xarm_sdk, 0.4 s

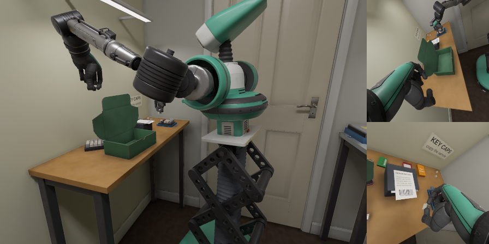R 498 -87 136, -4 -6 -100, 90 -43 -1, 4, tips 18 33 106, 19 59 109, 6 45 62, -10 43 56, -22 42 51. L 329 439 326, 1 0 -100, -65 76 -1, 16, tips 17 -25 107, 17 -69 108, 7 -43 74, -10 -40 66, -21 -39 60. Base. Camera -297 817 392, 54 -80 -26, -83 -56 0
right.set_servo_cartesian([498.0, -86.7, 135.7, -179.6, 4.1, 64.7])
right.set_gripper_position(32)
right.move_thumb(17.9, 33.0, 106.4)
right.move_index(18.9, 58.6, 108.6)
right.move_middle(6.1, 44.6, 62.5)
right.move_ring(-9.9, 43.4, 55.7)
right.move_little(-21.7, 41.5, 51.1)
left.set_servo_cartesian([329.2, 438.7, 326.2, -179.6, 0.6, -139.6])
left.set_gripper_position(143)
left.move_thumb(16.9, -25.1, 106.5)
left.move_index(17.3, -69.4, 107.5)
left.move_middle(6.6, -43.1, 74.3)
left.move_ring(-9.9, -40.2, 65.6)
left.move_little(-21.2, -39.4, 59.6)
base.move(0.0, 0.0, 0.0)

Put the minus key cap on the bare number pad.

right.set_servo_cartesian([567.6, -195.3, 129.8, -179.9, 7.8, 41.0])
right.set_gripper_position(0)
right.move_thumb(17.4, 37.9, 103.5)
right.move_index(19.7, 51.1, 104.4)
right.move_middle(6.1, 44.6, 62.4)
right.move_ring(-10.0, 43.7, 55.5)
right.move_little(-21.1, 41.1, 51.1)
left.set_servo_cartesian([329.3, 438.5, 326.1, -179.7, 0.5, -139.6])
left.set_gripper_position(142)
left.move_thumb(16.6, -24.9, 106.8)
left.move_index(16.4, -69.6, 107.3)
left.move_middle(6.6, -43.1, 74.4)
left.move_ring(-9.9, -40.3, 65.7)
left.move_little(-21.6, -39.5, 58.8)
